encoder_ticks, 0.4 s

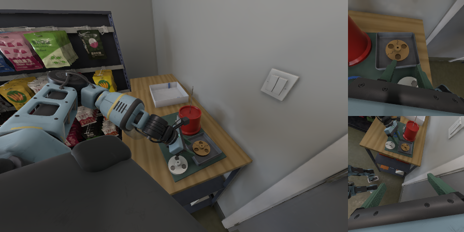R joints 43 131 14 142 -29 43 -50, 310 -193 1215, 38 50 -78, 92 -11 38, 110. L joints 121 65 -122 135 -136 37 48, 439 190 926, 49 -45 -75, -68 -74 -1, 49. Torso joints 445. Base. Head 39 40. Camera 157 54 1368, 60 48 -64, 63 -78 0
2541,3538,2205,3658,1717,2532,1479,110,3422,2792,663,3579,497,2469,2592,49,445,0,0,2048,2492,2503

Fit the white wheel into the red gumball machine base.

2537,3539,2204,3660,1715,2528,1479,110,3427,2888,658,3587,789,2401,2129,49,447,0,0,2048,2491,2503
